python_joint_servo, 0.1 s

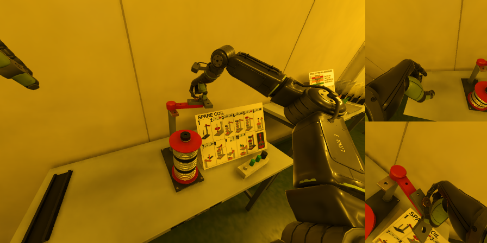R joints 113 53 -90 80 88 -75 19, 584 -324 343, 0 0 -100, 99 14 0, 10, tips 13 29 106, 19 63 108, 7 44 63, -10 41 56, -22 41 51. L joints 147 36 -81 103 102 -104 101, 361 99 549, 22 -30 -93, -90 -42 -8, 29, tips 15 -16 125, 15 -77 125, 6 -43 74, -10 -41 66, -21 -39 60. Torso joints 340. Base. Head -23 34. Camera 103 -37 588, 76 -33 -56, -40 -92 0
right.servo_j([1.966, 0.933, -1.578, 1.389, 1.537, -1.305, 0.339])
right.gripper.move(0.010)
right.move_thumb(0.013, 0.029, 0.106)
right.move_index(0.019, 0.063, 0.108)
right.move_middle(0.007, 0.044, 0.063)
right.move_ring(-0.010, 0.041, 0.056)
right.move_little(-0.022, 0.041, 0.051)
left.servo_j([2.558, 0.626, -1.405, 1.806, 1.778, -1.808, 1.763])
left.gripper.move(0.029)
left.move_thumb(0.015, -0.016, 0.125)
left.move_index(0.015, -0.077, 0.125)
left.move_middle(0.006, -0.043, 0.074)
left.move_ring(-0.010, -0.041, 0.066)
left.move_little(-0.021, -0.039, 0.060)
torso.move(0.340)
base.move(0.000, 0.000, 0.000)
head.move(-0.409, 0.588)

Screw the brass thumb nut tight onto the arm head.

right.servo_j([2.009, 0.920, -1.640, 1.429, 1.479, -1.321, 0.521])
right.gripper.move(0.000)
right.move_thumb(0.022, 0.049, 0.096)
right.move_index(0.022, 0.043, 0.096)
right.move_middle(0.007, 0.045, 0.063)
right.move_ring(-0.010, 0.042, 0.056)
right.move_little(-0.021, 0.041, 0.051)
left.servo_j([2.559, 0.628, -1.404, 1.806, 1.778, -1.809, 1.762])
left.move_little(-0.021, -0.039, 0.059)
